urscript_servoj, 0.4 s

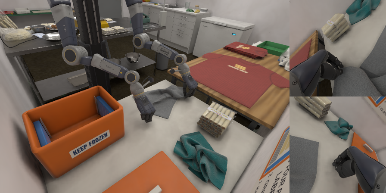R joints 1 29 -44 51 -9 -44 51, 576 -46 27, 2 0 -100, 100 -2 2, 0, tips 14 45 119, 24 45 124, 3 46 122, -10 40 63, -21 39 56. L joints 10 23 8 54 13 -41 -26, 582 292 27, 2 0 -100, -100 1 -2, 0, tips 17 -36 125, 27 -49 125, 6 -48 125, -10 -43 56, -22 -42 51. Torso joints 747. Base. Camera 948 -420 597, -58 53 -62, 65 76 5
servoj([0.0127, 0.5102, -0.7651, 0.8850, -0.1624, -0.7766, 0.8850]) # right
rq_move(255) # right
set_thumb([0.014, 0.045, 0.119]) # right
set_index([0.024, 0.045, 0.124]) # right
set_middle([0.003, 0.046, 0.122]) # right
set_ring([-0.010, 0.040, 0.063]) # right
set_little([-0.021, 0.039, 0.056]) # right
servoj([0.1683, 0.3990, 0.1388, 0.9415, 0.2256, -0.7069, -0.4518]) # left
rq_move(255) # left
set_thumb([0.017, -0.036, 0.125]) # left
set_index([0.027, -0.049, 0.125]) # left
set_middle([0.006, -0.048, 0.125]) # left
set_ring([-0.010, -0.043, 0.056]) # left
set_little([-0.022, -0.042, 0.051]) # left
set_torso([0.747])
set_base([0.000, 0.000, 0.0000])

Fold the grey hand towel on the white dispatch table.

servoj([0.0230, 0.4969, -0.7697, 0.9281, -0.1545, -0.7989, 0.8570]) # right
rq_move(229) # right
set_thumb([0.013, 0.027, 0.122]) # right
set_index([0.027, 0.063, 0.127]) # right
set_middle([0.005, 0.063, 0.125]) # right
set_little([-0.021, 0.039, 0.057]) # right
servoj([0.1687, 0.3988, 0.1391, 0.9395, 0.2270, -0.7052, -0.4532]) # left
set_thumb([0.019, -0.068, 0.110]) # left
set_index([0.020, -0.036, 0.119]) # left
set_middle([0.004, -0.033, 0.117]) # left
set_ring([-0.010, -0.044, 0.055]) # left
set_little([-0.021, -0.041, 0.051]) # left
set_base([0.000, 0.000, 0.0001])
